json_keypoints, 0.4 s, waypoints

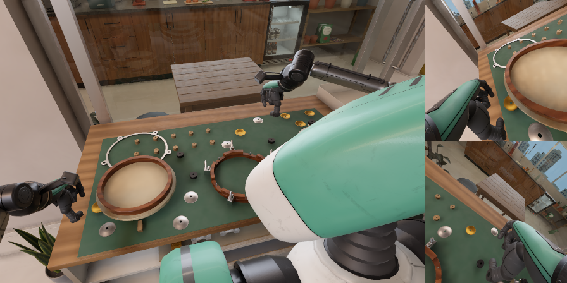R 660 -132 149, -1 0 -100, 100 0 -1, 30, tips 15 16 110, 16 78 110, 6 44 73, -10 40 65, -21 39 59. L 488 471 45, 1 -21 -98, -100 -10 1, 32, tips 15 -14 111, 15 -79 111, 6 -44 74, -10 -40 66, -22 -39 59. Base. Camera 53 202 569, 75 -17 -64, -23 -97 -1
{"right": {"points": [660.3, -132.2, 269.3, 634.7, -132.1, 149.4, 684.3, -132.2, 149.1], "thumb": [15.5, 16.1, 109.6], "index": [15.6, 77.6, 110.2], "middle": [6.2, 43.8, 73.4], "ring": [-10.0, 40.1, 65.2], "little": [-21.0, 39.1, 59.2]}, "left": {"points": [487.0, 495.3, 162.6, 462.4, 468.0, 45.4, 514.5, 473.1, 45.0], "thumb": [15.2, -14.2, 110.7], "index": [15.2, -79.3, 111.2], "middle": [5.9, -43.7, 74.5], "ring": [-9.9, -39.7, 65.7], "little": [-21.6, -39.0, 59.0]}, "base": [0.0, 0.0, 0.000]}

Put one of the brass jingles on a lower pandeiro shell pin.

{"right": {"points": [718.5, -205.6, 221.5, 694.8, -205.6, 101.3, 744.3, -205.6, 101.8], "thumb": [15.4, 15.4, 107.6], "index": [15.7, 79.0, 108.4], "middle": [6.2, 43.8, 74.6], "ring": [-9.9, 40.1, 66.7], "little": [-21.3, 39.2, 60.1]}, "left": {"points": [493.7, 498.5, 154.7, 475.3, 471.8, 37.2, 517.2, 476.3, 37.2], "thumb": [15.2, -21.8, 109.5], "index": [16.1, -71.6, 108.9], "middle": [6.1, -43.8, 70.5], "ring": [-9.9, -40.2, 62.1], "little": [-20.4, -39.5, 56.2]}, "base": [0.0, -0.6, 0.000]}
